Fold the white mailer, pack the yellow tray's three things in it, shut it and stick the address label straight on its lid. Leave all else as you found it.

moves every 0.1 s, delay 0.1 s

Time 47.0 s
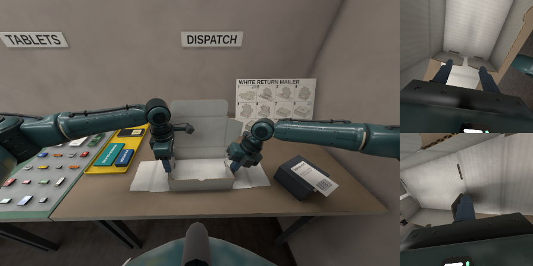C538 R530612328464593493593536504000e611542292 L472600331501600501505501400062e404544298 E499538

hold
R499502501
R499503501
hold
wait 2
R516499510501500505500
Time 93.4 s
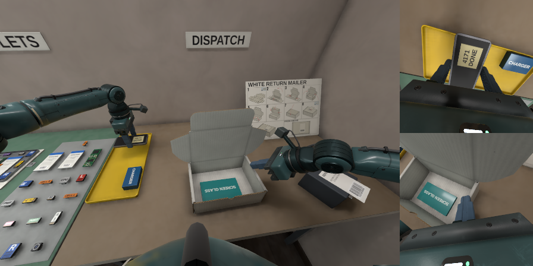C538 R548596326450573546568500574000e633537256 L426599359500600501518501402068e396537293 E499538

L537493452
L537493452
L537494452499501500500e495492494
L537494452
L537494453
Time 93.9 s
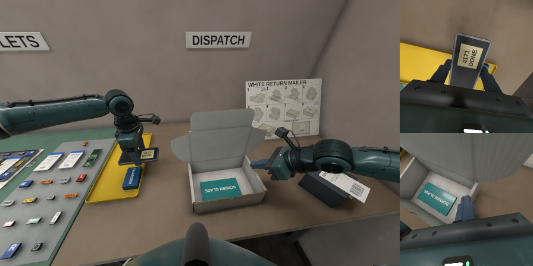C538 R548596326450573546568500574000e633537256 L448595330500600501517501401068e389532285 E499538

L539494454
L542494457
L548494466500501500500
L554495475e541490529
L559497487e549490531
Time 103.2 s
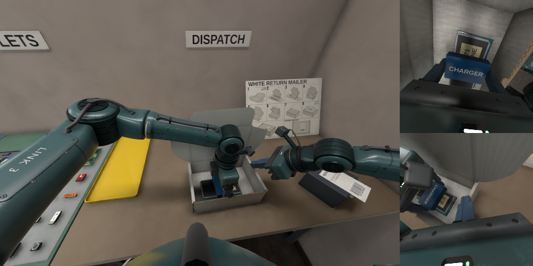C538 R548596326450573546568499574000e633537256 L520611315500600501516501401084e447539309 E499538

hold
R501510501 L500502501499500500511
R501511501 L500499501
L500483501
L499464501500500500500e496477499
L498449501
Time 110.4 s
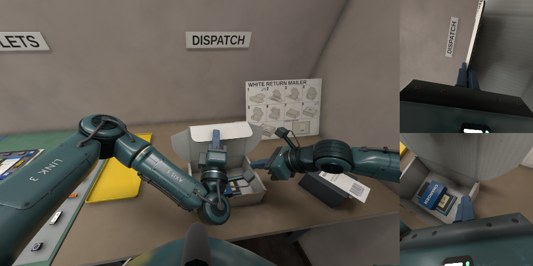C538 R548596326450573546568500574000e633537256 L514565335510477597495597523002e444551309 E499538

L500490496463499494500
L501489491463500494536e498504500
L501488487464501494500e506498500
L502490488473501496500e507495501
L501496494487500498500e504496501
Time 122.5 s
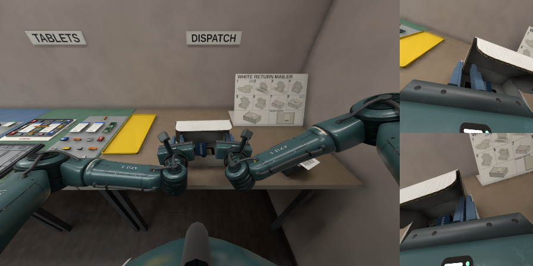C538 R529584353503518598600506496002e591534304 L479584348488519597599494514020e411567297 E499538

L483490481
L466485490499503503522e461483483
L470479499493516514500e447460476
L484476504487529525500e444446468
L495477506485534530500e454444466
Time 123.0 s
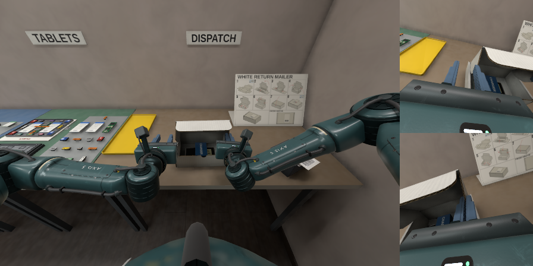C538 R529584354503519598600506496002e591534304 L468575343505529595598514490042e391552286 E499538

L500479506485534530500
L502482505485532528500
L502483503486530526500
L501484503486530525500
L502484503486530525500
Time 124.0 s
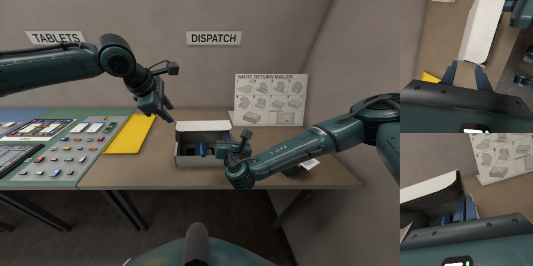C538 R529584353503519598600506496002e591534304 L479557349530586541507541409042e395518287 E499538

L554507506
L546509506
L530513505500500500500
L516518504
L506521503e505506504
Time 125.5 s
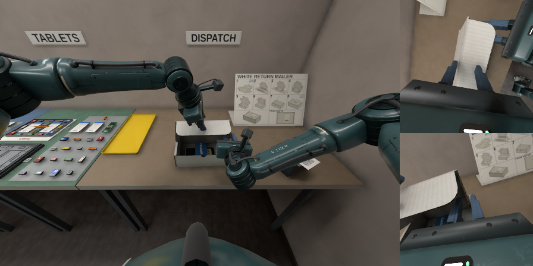C538 R529584354503519598600506496020e592534304 L503569353529587540504541409042e419518301 E499538

R499496479e499495501
R500495476499499499497e502498499
R508498482494495498500e522498488
R516503492488490496500e546500473
R514508501482485494497e551494465
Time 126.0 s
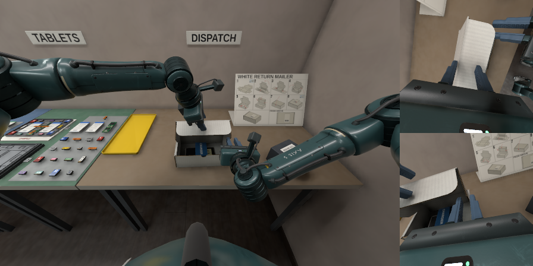C538 R533583345496528596600503503017e602533298 L503569353529587540504541409042e419518301 E499538

R506513506477481493500e538481467 L500500500
R501514508474479492497e526477472
R499514506474479493500e515480480
R499514505478481495497e507488489
R499516504483485495500e501497498
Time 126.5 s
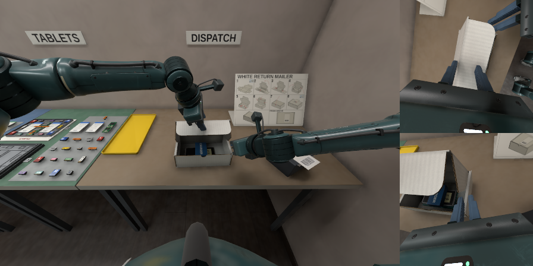C538 R534591348472568568592498539007e614524285 L503569353529587540504541409042e419518301 E499538

R499517502490491497497e500507502
R499517500496496499500e500511503
R500515500 L500505501
R500513500 L500511501
R500512500 L500517500
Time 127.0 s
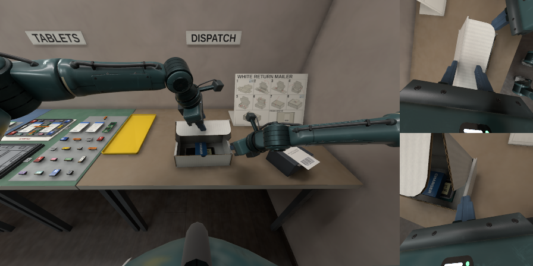C538 R534597349468574560588500547000e614527287 L503569353529587540504541409041e419518301 E499538

L500520500
L500521501499500500500
L500522502498500500500
L500522502500500500500
L500521502503500500500e499505501
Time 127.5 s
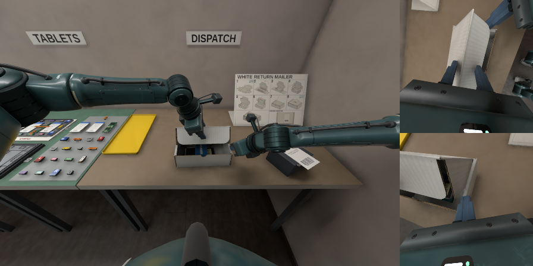C538 R534597349468573560588500547000e615528287 L504580352529587539504540408042e419524303 E499538

L500519501505499500500
L500517501507499500500
L500518501506500500500
L500518501505500500500
L500517500
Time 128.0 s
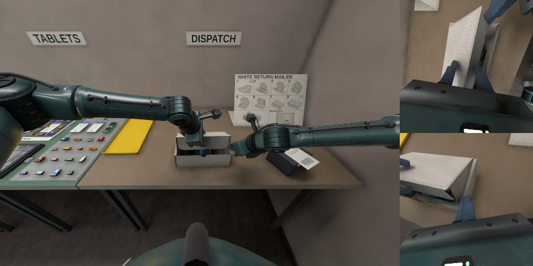C538 R534597349468573560588500547000e615529287 L504588351529582549504550414043e418526304 E499538

L500516499
L500511500
L500507502
hold
hold
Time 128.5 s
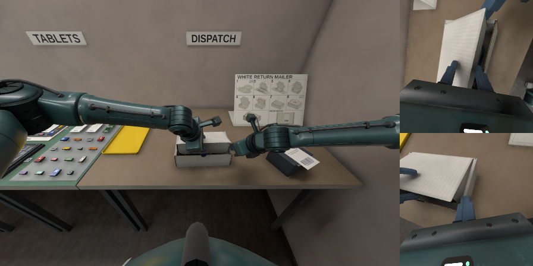C538 R534597349468573560588500547000e615529287 L504592350529582550504551414043e418528304 E499538

L500506496496500500525
L500508490493500500500
L500507491493500500500
L500505496495500500500
L500509498496500500500
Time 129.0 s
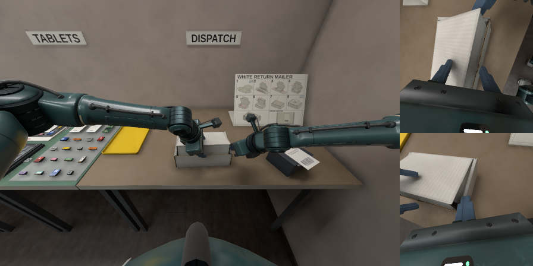C538 R534597349467573560588500547000e615528287 L504594346529585543504544410068e418529304 E499538

L500514498496500500500e502502501
L500517498e504505502
L500516500
L500517500
R502510500 L500516501
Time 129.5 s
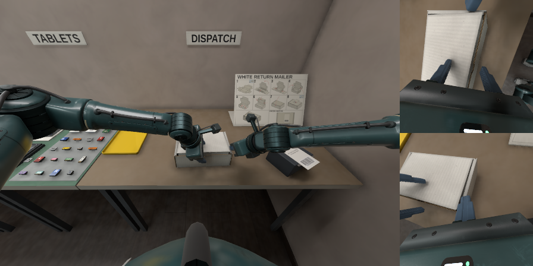C538 R534597349468573560588500547000e615528287 L504600345529587540504541409068e419531304 E499538

R504501500 L500511501
R508491501 L500504501
R518479504 L500495501
R528471507 L499484502498499500497
R535474509 L494470508497496494500
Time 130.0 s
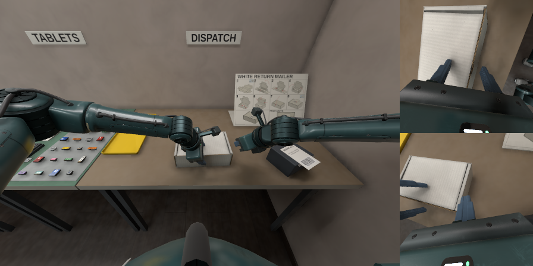C538 R541589350469574559588500547000e619524279 L504599345529587540505540409065e419531304 E499538

R538482510e520508474 L487465517495492487497
R533488510 L479469528492487480500
R524492507 L474475535490484474497
R512495504500500500500 L471479536489483473500e469516484
L473480534490484475497
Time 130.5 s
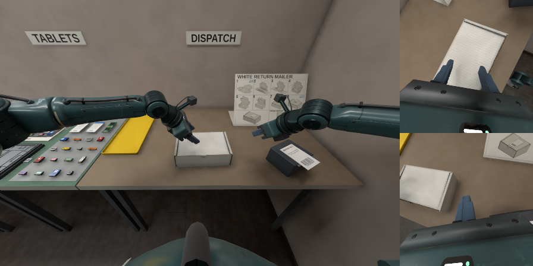C538 R556582354469574559588500547000e626527270 L492584360552577538540518410059e403535296 E499538

L480483528493488480500
L485489520495491486497
L492495510497495493500
L498499503499498498497
hold
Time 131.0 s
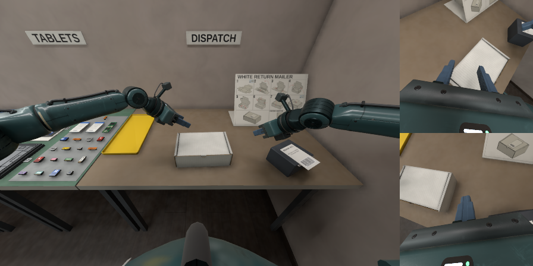C538 R556582355469574559588500547000e626527270 L485578369562567540555499416050e398540294 E499538

L500500500501500500497
hold
L500500500500500500497
hold
L501500500500501500497
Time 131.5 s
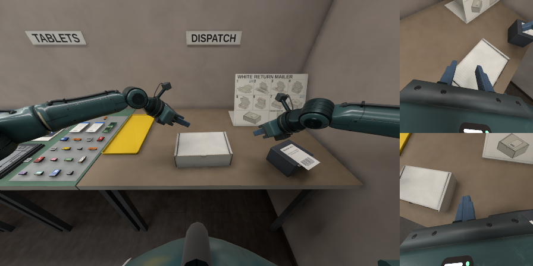C538 R556582355469574559588500547000e626527270 L485578369562567541555500416044e398540293 E499538

R500500501
L500501500500500500497
hold
L500500499500500500497
hold
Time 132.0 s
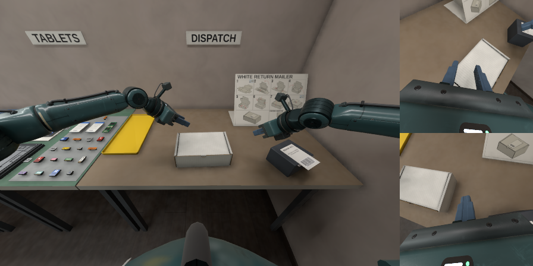C538 R556582355469574559588500547000e626527270 L485578369563567540554500416035e398540294 E499538

L499500500500500500497
hold
L500500500500500500497
hold
L501500500500500500497
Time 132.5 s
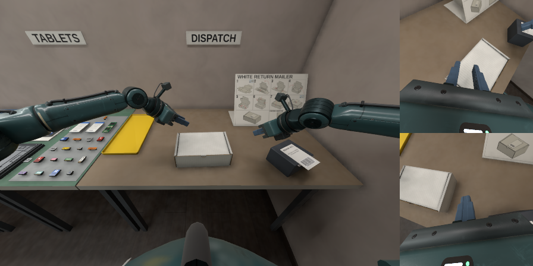C538 R556582355469574559588500547000e626527270 L485578369563567540554500416029e398540293 E499538

hold
L500500500500500500497
hold
L499500500500500500497
hold
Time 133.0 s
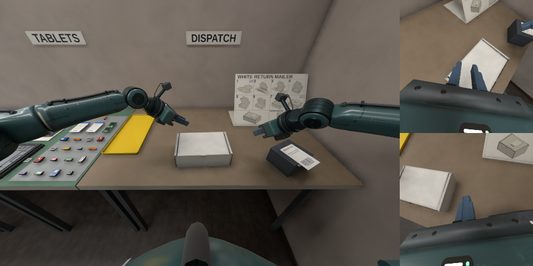C538 R556582355469574559588500547000e626527270 L485578369563567540554500416020e398540293 E499538

L500501500500500500497
hold
L500500500500500500497
hold
L500500500500500500497
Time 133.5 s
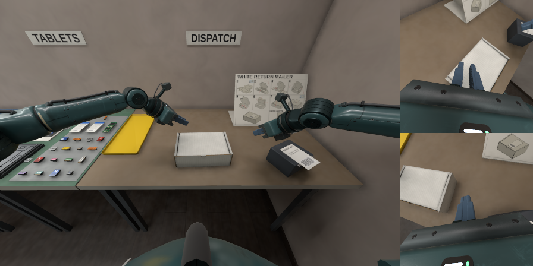C538 R556582355469574559588500547000e626527270 L485578369563567540554500416014e398540293 E499538

hold
L500500500500500500497
hold
L500500500500500500497
hold
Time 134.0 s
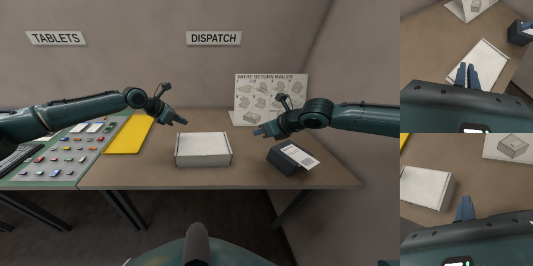C538 R556582355469574559588500547000e626527270 L485578369563567540554500416000e398540293 E499538

B499501497
B493504487
B484509471
B475514456
B469518444
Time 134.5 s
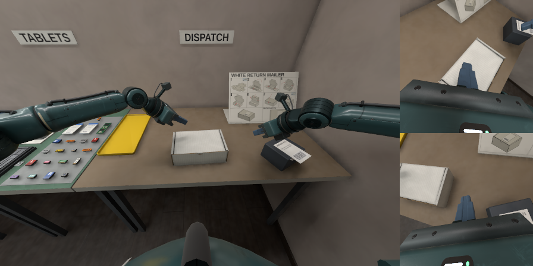C538 R556582355469574559588500547000e626527270 L485578369563567540554500416000e398540293 E499538

B465520436
L500500500 B464521433
B465521435
B469519442
B475515453
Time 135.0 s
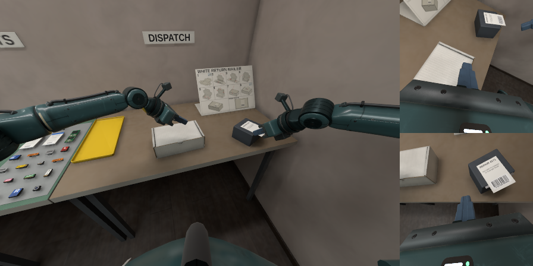C538 R556582355469574559588500547000e626527270 L485578369563567540554500416000e398540294 E499538

B483510467
B492505484
hold
hold
hold
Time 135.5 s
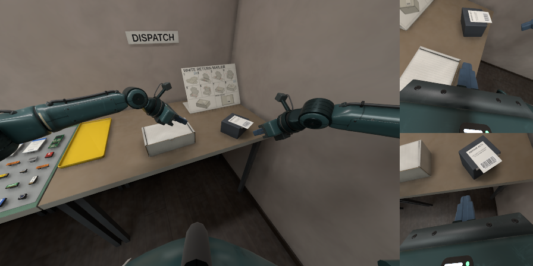C538 R556582355469574559588500547000e626527270 L485578369563567540554500416000e398540293 E499538

hold
hold
hold
R499500502505496495540 L495501502500499500500
R499500504510492490500 L489501505500497500500
R498501505514488485500 L484502508500496500500
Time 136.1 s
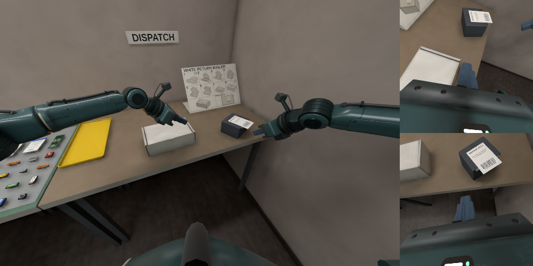C538 R556582355470573562586493550008e626527270 L483579369562567541555500416000e397540293 E499538

R498501507518485481500 L481503510500495500500
R498502508521483478500 L476504512500493500500
R499501509523482477500 L472504513500492500500
R499501510523481477500 L469505514500492500500
R500501511523481477500 L467505516500491500500e492498494
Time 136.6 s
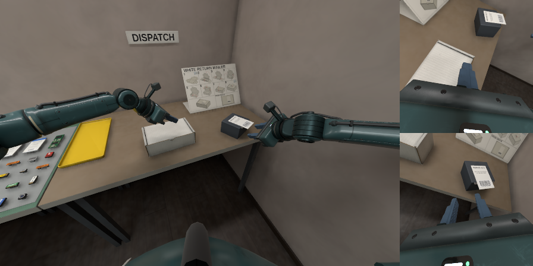C538 R555583360473557578556443560040e626531271 L470580375557567548565500424000e393542289 E499538

R502502511524481476500 L467505516500491500500
R504503512524481476500 L468504515500491500500
R507504514523481476500 L469505515500492500500
R511504516523482478500 L470504514500492500500
R518507518518486482500 L476504511500493500500
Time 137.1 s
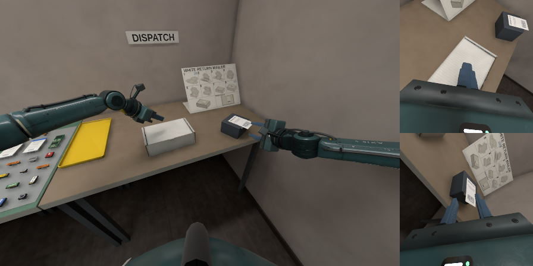C538 R557585367463533587502407536040e628540269 L452583384548567557576500435000e390542287 E499538

R525510520513489487500 L482503509500495501500
R528510520510492491500 L485502507500496501500
R527510516505497495500 L487502506500496500500
R520507511501500498500 L490502504
R509503505 L495501502500499500500
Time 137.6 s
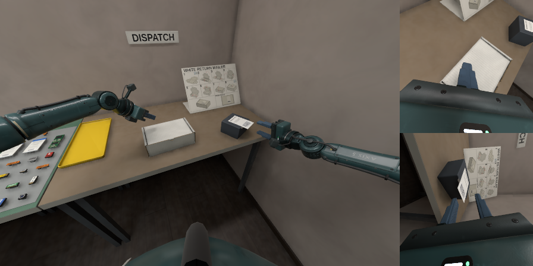C538 R570590377455524586481403517040e628553266 L443585388543567561582500442000e389543286 E499538

hold
hold
hold
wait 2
L500499499
hold
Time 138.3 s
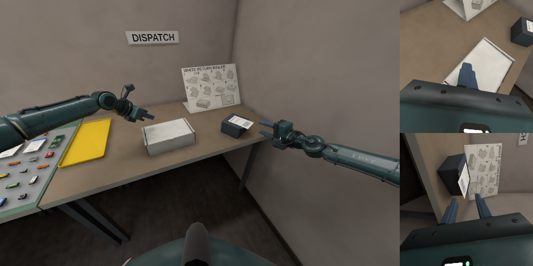C538 R571590377455524586481403517040e628554266 L442585388542567561582500443000e389543286 E499538

hold
hold
R495506512500498500496
R490513524500497500490
R490516526
R491512522500499500500
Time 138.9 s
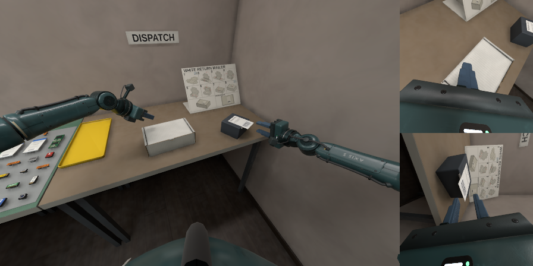C538 R568594384453524585480403517030e623563271 L442585388542567561582500443000e389543286 E499538

R491508518
R492506515e487514511
R495503509e492508506
Re498501502
hold
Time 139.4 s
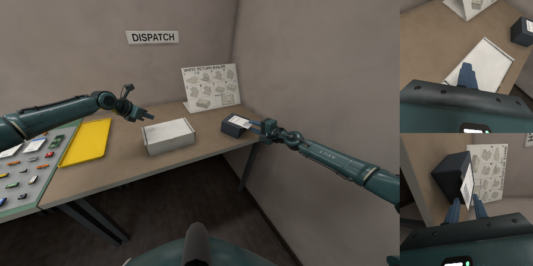C538 R564598391452524585480403517030e617569276 L442584388542567561582500443000e389543286 E499538

R501499500500500500470
hold
hold
R500500500
hold
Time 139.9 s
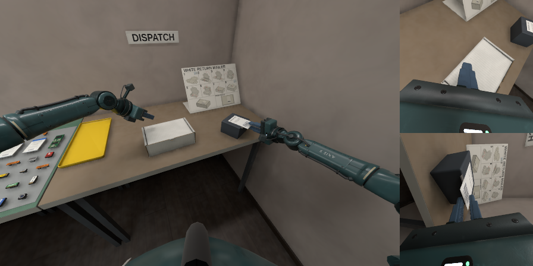C538 R565597392452524585480403517010e618569276 L442584388542567561582500443000e389543286 E499538

hold
hold
hold
hold
hold
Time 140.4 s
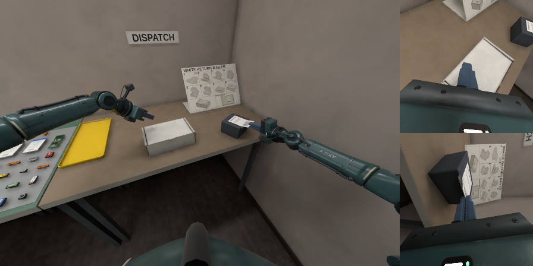C538 R565596392452523585481403516000e618569276 L442584388542567561582500443000e389543286 E499538

R501493497
R502482495
R500473492
R497474493
R496476495499501500500
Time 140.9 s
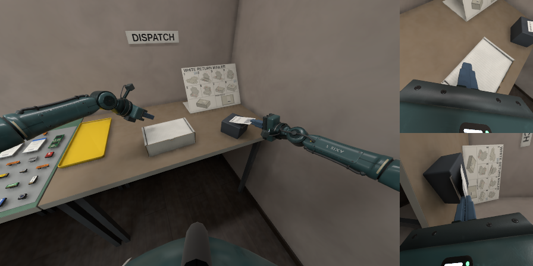C538 R564588390453524585480403517000e622554277 L442584388542567561582500443000e389543286 E499538

R495478494499502500500
R488483495499503499500e495460509 Le500500501
R477492498498504498500e488465514
R472496499498505498500e481468520
R471496499498506498500e478470520
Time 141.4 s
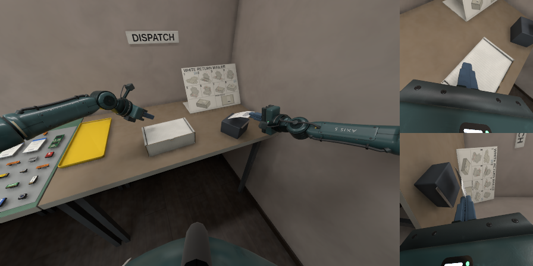C538 R557579387458527587480404520000e618532284 L442584388542567561582500443000e389543286 E499538

R461497499497508498500e471477525
R448499500497510498500e464486530
R442502499496510497500e459495532
R441502498495510497500e452493531
R443500498495511497500
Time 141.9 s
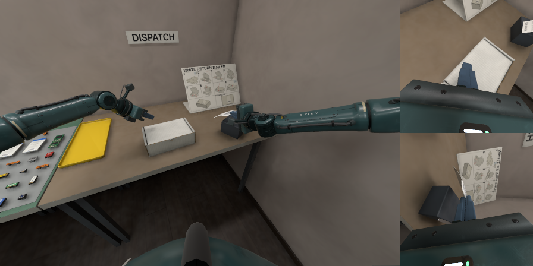C538 R531578386473533591479406528000e597524299 L442584388542567561582500443000e389543286 E499538

R442499498496511498500
R441500496497510498500
R442501494497508498500e439499514
R442502490498506498500e440502509
R441502487499504499500e442507505
